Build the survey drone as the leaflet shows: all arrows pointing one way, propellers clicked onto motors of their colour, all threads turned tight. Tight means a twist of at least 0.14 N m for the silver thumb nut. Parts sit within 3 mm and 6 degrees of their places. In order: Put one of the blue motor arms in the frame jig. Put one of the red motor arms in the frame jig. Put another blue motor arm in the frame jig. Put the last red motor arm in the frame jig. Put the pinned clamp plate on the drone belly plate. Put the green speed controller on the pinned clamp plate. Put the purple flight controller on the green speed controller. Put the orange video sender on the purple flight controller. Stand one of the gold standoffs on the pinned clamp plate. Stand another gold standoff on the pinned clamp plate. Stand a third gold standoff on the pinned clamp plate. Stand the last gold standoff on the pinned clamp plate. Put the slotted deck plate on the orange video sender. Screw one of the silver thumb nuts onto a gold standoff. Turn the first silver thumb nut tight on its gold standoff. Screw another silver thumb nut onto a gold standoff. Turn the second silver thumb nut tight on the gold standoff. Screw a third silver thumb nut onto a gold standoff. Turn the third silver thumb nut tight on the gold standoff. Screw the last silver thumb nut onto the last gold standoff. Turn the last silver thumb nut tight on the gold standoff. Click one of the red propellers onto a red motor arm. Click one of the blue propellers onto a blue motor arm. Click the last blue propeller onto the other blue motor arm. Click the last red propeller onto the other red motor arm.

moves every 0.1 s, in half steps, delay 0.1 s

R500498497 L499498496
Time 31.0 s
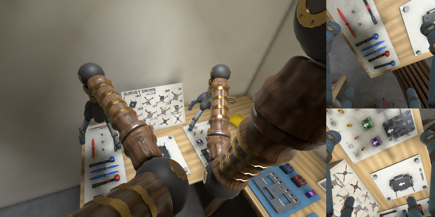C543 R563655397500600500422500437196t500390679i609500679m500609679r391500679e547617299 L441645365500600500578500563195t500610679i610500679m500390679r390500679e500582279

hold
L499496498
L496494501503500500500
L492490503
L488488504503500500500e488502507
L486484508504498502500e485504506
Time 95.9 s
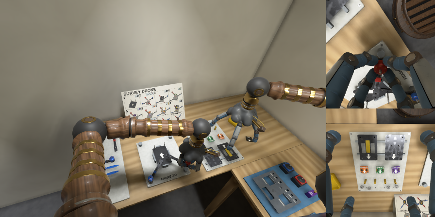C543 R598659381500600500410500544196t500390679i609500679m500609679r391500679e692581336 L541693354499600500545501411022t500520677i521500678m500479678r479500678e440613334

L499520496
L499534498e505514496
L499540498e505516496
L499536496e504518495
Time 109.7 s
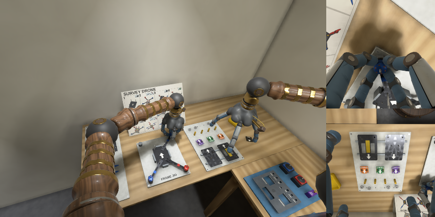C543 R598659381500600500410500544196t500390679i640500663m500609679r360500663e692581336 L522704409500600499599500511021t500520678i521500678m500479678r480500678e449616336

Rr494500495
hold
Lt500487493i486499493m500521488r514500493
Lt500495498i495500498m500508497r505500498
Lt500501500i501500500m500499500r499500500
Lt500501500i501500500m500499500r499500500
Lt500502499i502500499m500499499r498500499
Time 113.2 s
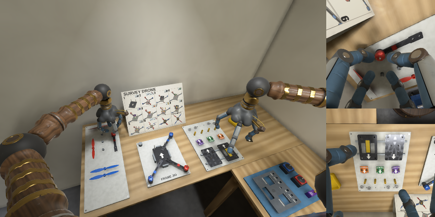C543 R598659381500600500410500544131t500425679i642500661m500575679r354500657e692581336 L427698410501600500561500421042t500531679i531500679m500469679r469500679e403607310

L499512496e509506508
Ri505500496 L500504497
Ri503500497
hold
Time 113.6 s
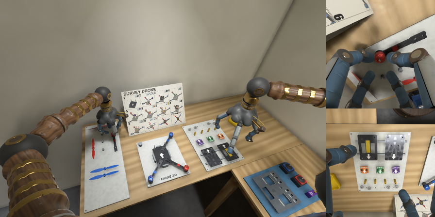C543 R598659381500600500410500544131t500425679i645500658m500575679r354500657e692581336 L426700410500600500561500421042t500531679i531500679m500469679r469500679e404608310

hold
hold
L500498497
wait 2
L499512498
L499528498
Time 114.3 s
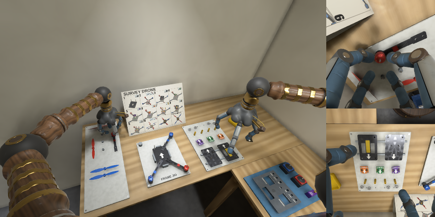C543 R598659381500600500410500544131t500425679i646500657m500575679r354500657e692581336 L427700411500600500561500421042t500531679i531500679m500469679r469500679e404608310

R498498497 L502538499
L502538499
L500532497
L498518497
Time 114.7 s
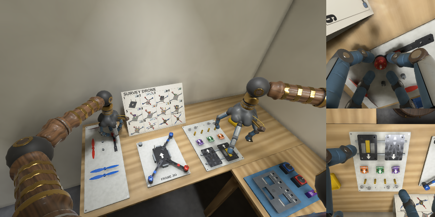C543 R598659381500600500410500544131t500425679i646500657m500575679r354500657e692581336 L427709411500600500561500421042t500531679i531500679m500469679r469500679e407613311

L498506497
hold
Lt500497500i497500500m500502500r502500500
Lt500495500i495500500m500505500r505500500
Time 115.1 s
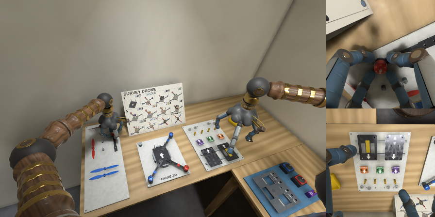C543 R598659380500600500410500544131t500425679i646500657m500575679r354500657e692581336 L427710411500600500561500421042t500531679i531500679m500469679r469500679e407614311

Lt500495500
Lt500495500i495500500m500505500r505500500
Lt500495500i495500500m500505500r505500500
Lt500495500i495500500m500501500r505500500
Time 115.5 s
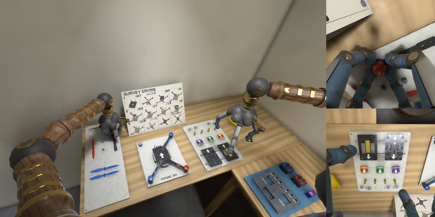C543 R598659381500600500410500544131t500425679i646500657m500575679r354500657e692581336 L427710411500600500561500421031t500524679i525500679m500474679r474500679e407614311

Lt500495500i495500500m500499500r505500500
Lt500495500i494500500r505500500
Lt500497500i499500500r500501500
Lt500494497i491501495m500510496r509501495
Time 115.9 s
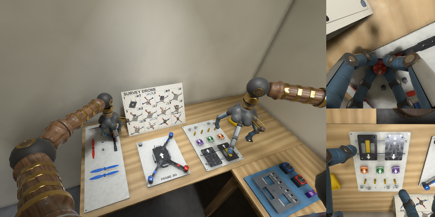C543 R598659380500600500410500544131t500425679i646500657m500575679r354500657e692581336 L427710411500600500561500421026t500519680i521499680m500474679r477499680e407614311

Lt500489493i482501489m500519491r518501489
Lt500485490i476501485m500525487r525500485
Lm500523488
Lm500522488r523499487
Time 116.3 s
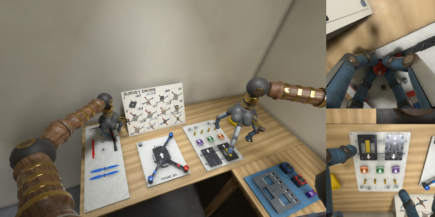C543 R598659381500600500410500544131t500425679i646500657m500575679r354500657e692581336 L427710411500600500561500421022t500518678i520500678m500476678r479500678e407614311

hold
hold
L492484493500498500500
L489468488500496500500e488480497
L495456476500488500500
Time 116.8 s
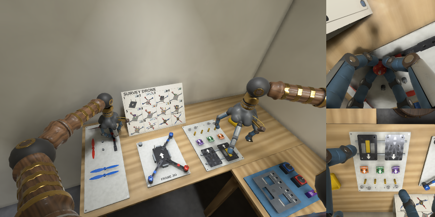C543 R598659381500600500410500544131t500425679i646500657m500575679r354500657e692581336 L426708410500600500562500421022t500518678i520500678m500476678r479500678e405612310

L511450464500478500500
L544450455500466500500
L578454454500458500500e489492488
L602462456500454500500e501498502
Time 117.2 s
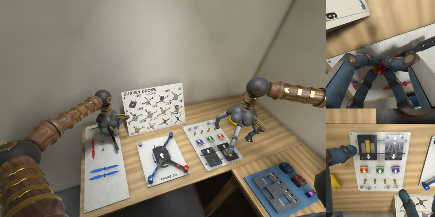C543 R598659380500600500410500544131t500425679i646500657m500575679r354500657e692581336 L432698402499600501576501435022t500518678i520500678m500476678r479500678e399609304

L609470459499454498500e511504512
L613478461499456498500e520510520
L609480466500458500500e526514525
L596484471500464500500e528514527
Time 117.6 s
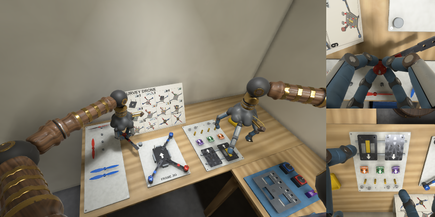C543 R598659381500600500410500544131t500425679i646500657m500575679r354500657e692581336 L456692394499600501594502465022t500518678i520500678m500476678r479500678e401610307

L575488477499470498500e525512524
L551494482499480498500e520510517
L529496488499490498500e514506512
L512496493499496498500
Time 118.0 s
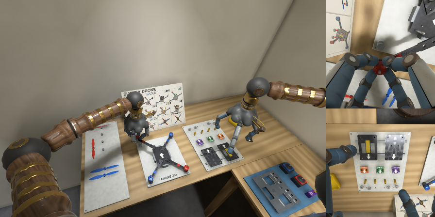C543 R598659381500600500410500544131t500425679i646500657m500575679r354500657e692581336 L471690390498600501599502484022t500518678i520500678m500477678r479500678e405612310

hold
hold
hold
L503500508
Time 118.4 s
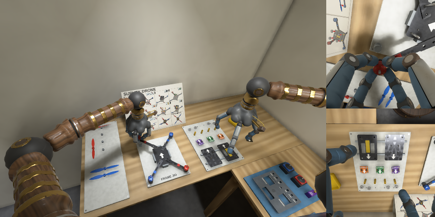C543 R598659381500600500410500544131t500425679i646500657m500575679r354500657e692581336 L472690390499600500599501485022t500518678i520500678m500476678r479500678e405612310

L508500517499498498500
L506500515
L502502506
L500504500
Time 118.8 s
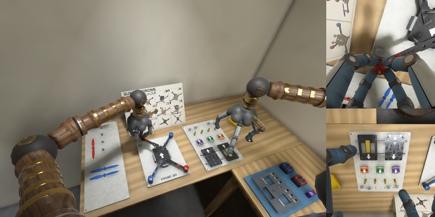C543 R598659381500600500410500544131t500425679i646500657m500575679r354500657e692581336 L474690393499600499599501486022t500518678i520500678m500476678r479500678e408612313

L499504498t500487492i477502486m499522488r522498487
L498504497
L498504497
L499506498
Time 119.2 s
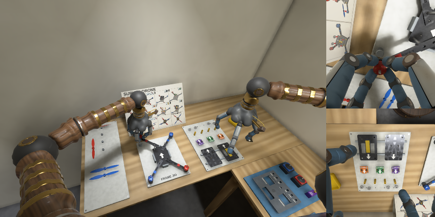C543 R598659380500600500410500544131t500425679i646500657m500575679r354500657e692581336 L474692393499600499599501486022t500518678i520500678m500477678r479500678e408613313

L500508497
hold
hold
hold
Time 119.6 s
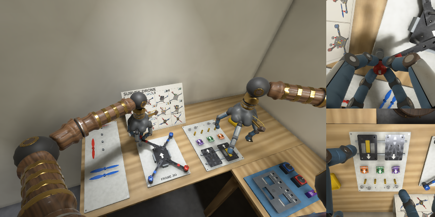C543 R598659381500600500410500544131t500425679i646500657m500575679r354500657e692581336 L474693393499600499599501486022t500518678i520500678m500477678r479500678e408614313

hold
L499508498
L499520498
L499534496e508514501
L498540497e508514501
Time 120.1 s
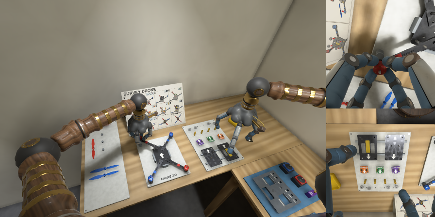C543 R598659381500600500410500544131t500425679i646500657m500575679r354500657e692581336 L474697393499600499599501486022t500518678i520500678m500477678r479500678e409616312

L499536498
L500528497501502502500
L502516499503504500500
L501508502502506499500
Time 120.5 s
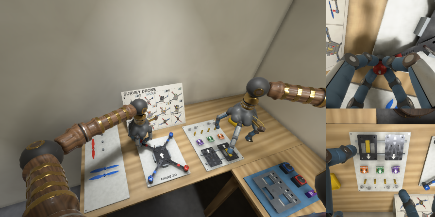C543 R598659381500600500410500544131t500425679i646500657m500575679r354500657e692581336 L474704393499600500599501485022t500518678i520500678m500477678r479500678e410619312

hold
L499500498500502500500
hold
hold
Lt500493497i488501494m499511495r512499494
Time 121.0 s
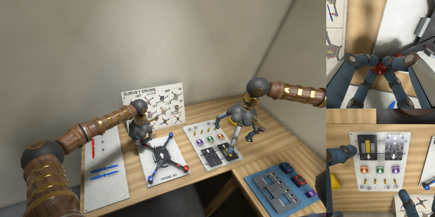C543 R598659380500600500410500544131t500425679i646500657m500575679r354500657e692581336 L474704394499600500598501483024t500519678i521500679m500476679r478501679e411619312

Lt500501500i499500500m500501500r501500500
Li501500500m500499500r499500500
Lt500502500i501500500m500498500r499500500
Lt500502499i502500499m500498499r498500499
Lt500503500i502500500m500498500r498500500
Lt500511501i509500500m500492500r492499500
Lt500513501r492499500
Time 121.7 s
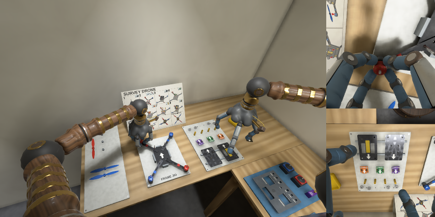C543 R598659381500600500410500544131t500425679i646500657m500575679r354500657e692581336 L474704394499600500598501482030t500522677i524500679m500472678r475501678e411619312

Lt500513501m500496500r495499500
Lt500510501m500500501
R496504495500504500500 L498492497500502500500t500512501i506500500m500497500r495500500
R494516495500510500500 L497480492500506500500t500517501i511500500m500491500r489500500
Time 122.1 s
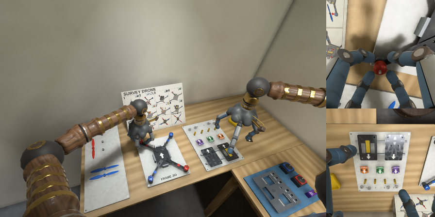C543 R598659380500600500411500545131t500425679i646500657m500575679r354500657e692581336 L474704393499600500598501482049t500537678i531500679m500468679r469500678e411618312

R485536494500520500500 L491460484500520500500t500515500i516500500m500485500r484500500
R477562490500532500500 L483442470500540500500t500512500i518500500m500482500r482500500e469460488
R469582486502544499500 L475432456500560500500t500511500i519500500m500481500r481500500e457448480
R464596485502552499500 L467426445499576498500t500513500i519500500m500481500r481500500e452446469
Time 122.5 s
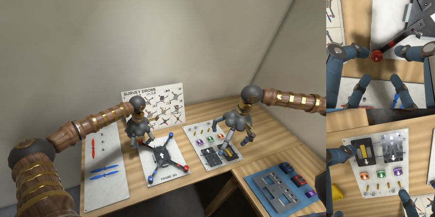C543 R593672379500600500424500565131t500425679i646500657m500575679r354500657e689591339 L471693388499600501589502454085t500554678i550500679m500450679r450500678e403610309

R464598485500552500500 L463426438497586500500t500516500i519500500m500481500r481500500e448442461
R466594485501550502500 L461430434497590500500t500517500i519500500m500481500r481500500e452444459
R470582487503544500500 L463434433497590500500t500518500i519500500m500481500r481500500e454444455
R474566489502536499500 L464434435497590500500t500516500i518500500m500482500r482500500e458446454
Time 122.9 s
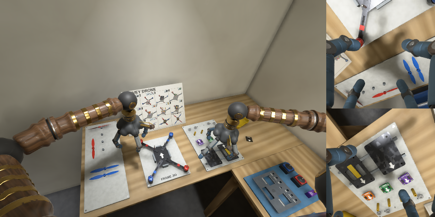C543 R586694376500600500454500589131t500425679i646500657m500575679r354500657e683609341 L463677374499600501541501409128t500574679i573500679m500427679r427500679e391598298

R481548492502526499500 L462436436497590500500e461448452
R488530491501516502500 L462438436497590500500e463450448
R494514495501508502500 L462438436497590500500e467454445
L464440435497590500500e471458444
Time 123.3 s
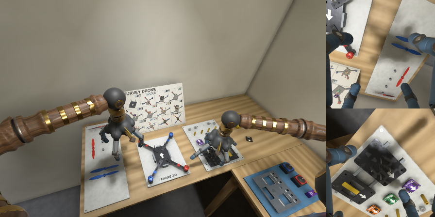C543 R583701375500600500467500594131t500425679i646500657m500575679r354500657e681617341 L455663360500600501473501404149t500584679i585500679m500416679r416500679e382586285

Re496500505 L464442435497590500500e471456442
L463442438497590500500e473460438
Re496498505 L463442438497588500500e478466437
L465442439498586501500e479470436
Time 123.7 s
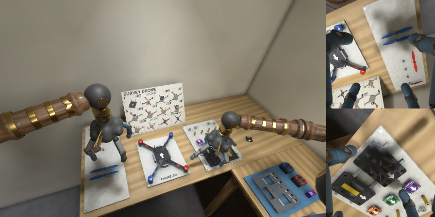C543 R583701375500600500467500594131t500425679i646500657m500575679r354500657e680616341 L447651347500600500418500443150t500585679i585500679m500415679r415500679e376577270

Re495508504 L467448440498582501500e482474436
L467452442497578500500e487476440
L472458449497570500500e489484446
L477462460500558500500e493488453
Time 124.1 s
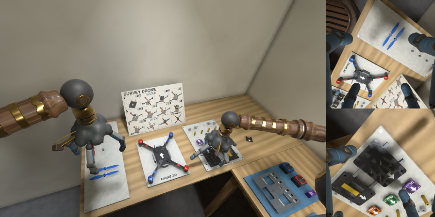C543 R583701375500600500467500594131t500425679i646500657m500575679r354500657e680616341 L440640335500600500400500500150t500585679i585500679m500415679r415500679e373572255

L483474470500542500500
L488484481498526501500
L494490489498514501500
hold
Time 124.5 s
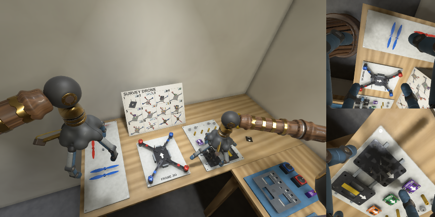C543 R583701375500600500467500594131t500425679i646500657m500575679r354500657e680617341 L437636330500600500403500523150t500585679i585500679m500415679r415500679e372572249

hold
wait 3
R502500499
R503500500
hold
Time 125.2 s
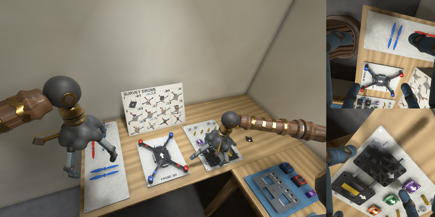C543 R583702375500600500467500594131t500425679i646500657m500575679r354500657e681617341 L437636330500600500403500523150t500585679i585500679m500415679r415500679e372572249

hold
R500498497
R500500497
R500512497
R500526497
R500536500
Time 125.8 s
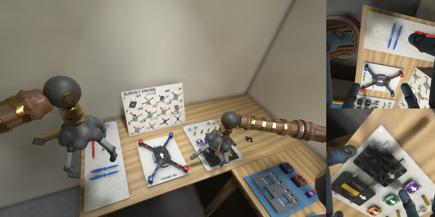C543 R583704375500600500467500594131t500425679i646500657m500575679r354500657e680618340 L437636330500600500403500523150t500585679i585500679m500415679r415500679e372572249

R500540500
R502532499
R500520497500502500500
R500510497
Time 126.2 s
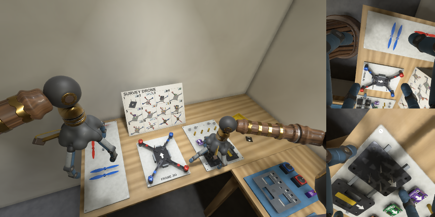C543 R583711376500600500467500594131t500425679i646500657m500575679r354500657e679622339 L437636330500600500403500523150t500585679i585500679m500415679r415500679e372572249

hold
hold
Rt500502500m500498500
Rt500505500m500495500
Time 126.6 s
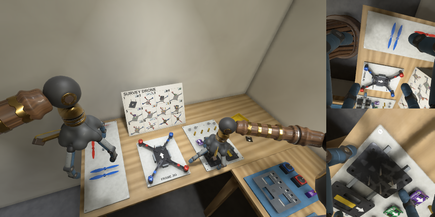C543 R583712376500600501468499595131t500425679i646500657m500575679r354500657e679623339 L437636330500600500403500523150t500585679i585500679m500415679r415500679e372572249

hold
Rt500504500m500495500
Rt500505500m500495501
Rt500505500m500495501
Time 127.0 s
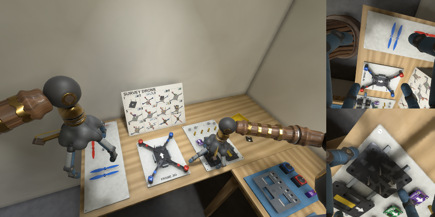C543 R583712376500600501468499595123t500430679i646500657m500573679r354500657e679623339 L437636330500600500403500523150t500585679i585500679m500415679r415500679e372572249

Rt500505500
Rt500505500m500495500
Rt500500499
Rm500495500
Rt500503500i499500501m500497500r501500501
Rt500507500i493500506m500492500r506500505
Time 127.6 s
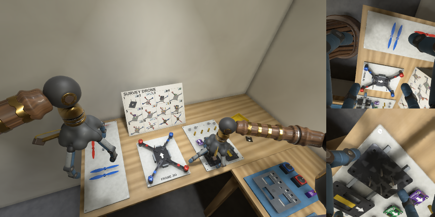C543 R583712376500600501468499595119t500433678i646500657m500571679r354500657e679623339 L437636330500600500403500523150t500585679i585500679m500415679r415500679e372572249

R502500496r507500506
R502496496i492500506r508500506
R502492499i492500506r508500506
R500488500t500505499i492500506m500493499r508500506
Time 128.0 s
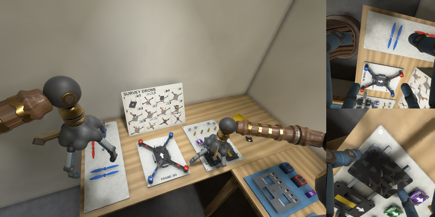C543 R583711375500600500468500595116t500435679i637500664m500571679r363500664e679622339 L437636330500600500403500523150t500585679i585500679m500415679r415500679e372572249

R500486497i492500505r508500505
R500490497i492500505r508500505
Ri492500505r508500505
Ri493500504r508500505
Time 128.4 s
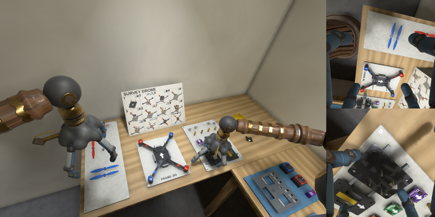C543 R583710375500600500468500595116t500435679i628500671m500570679r372500671e679621340 L437636330500600500403500523150t500585679i585500679m500415679r415500679e372572249

Ri493500504r507500504
R499496498
R496484498
R490468497e495482516
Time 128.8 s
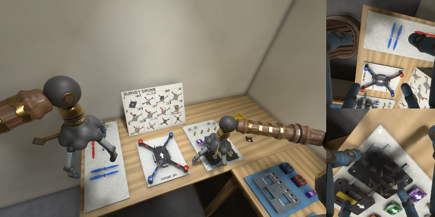C543 R583708375500600500468500595116t500435679i622500674m500570679r379500674e679621340 L437636330500600500403500523150t500585679i585500679m500415679r415500679e372572249

R468450497
R439436495
R414440495
R398452494e419504578
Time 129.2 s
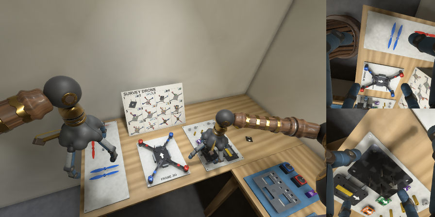C543 R570696375500600500468500595116t500435679i621500674m500570679r379500674e671619350 L437636330500600500403500523150t500585679i585500679m500415679r415500679e372571249

R390464493e404508579
R387472492502498499500e398510574
R387480492e390510567
R387486492501500502500e390510557
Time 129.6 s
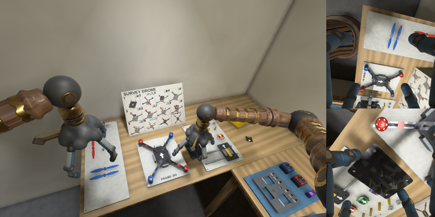C543 R545690374501600500467500594116t500435679i621500674m500570679r379500674e649620367 L437636330500600500403500523150t500585679i585500679m500415679r415500679e372571249

R388492491e390512547
R391498491e392512539
R405506493e404510529
R425512496
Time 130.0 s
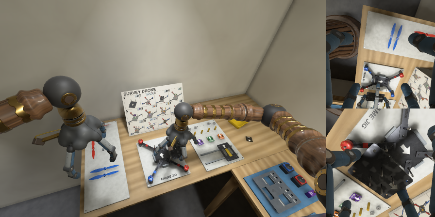C543 R521690372501600500467500595116t500435679i621500674m500570679r379500674e625622376 L437636330500600500403500523150t500585679i585500679m500415679r415500679e372571249

R452514496
R478514497
R494508499
hold
